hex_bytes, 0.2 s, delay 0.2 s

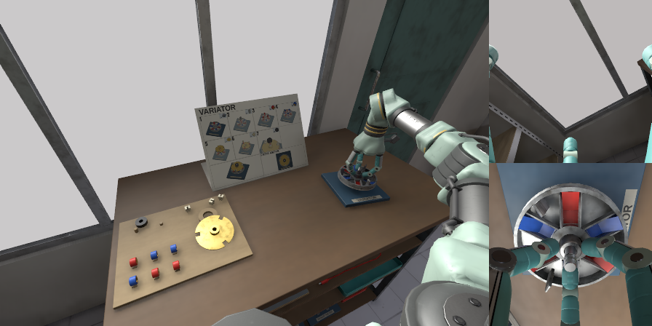R 402 461 589, 2 100 2, -32 2 -95, 26, tips 0 -21 147, 19 10 147, -17 10 146. L -525 133 43, -31 7 95, 95 5 31, 142, tips 0 82 147, 71 -41 147, -71 -41 147. Base. Head -30 36. Camera 546, 0 59 81, 100 0 0

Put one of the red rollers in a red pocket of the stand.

67D93C72E8D67CA794CD1800800800800800800800800800800800800800800800000800800800800800800800800800800800800800800
